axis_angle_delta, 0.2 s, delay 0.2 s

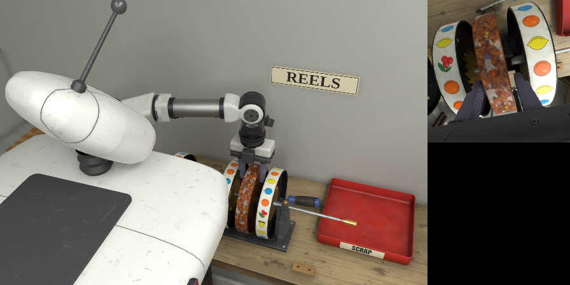R 608 -134 222, 0 0 -100, -4 -100 0, 47. Base. Camera -238 -374 1009, 74 30 -60, 34 -94 -6

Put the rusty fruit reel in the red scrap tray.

position: 0.0 0.1 0.0; gripper: 0.7
base: 0.0 0.0 0.0
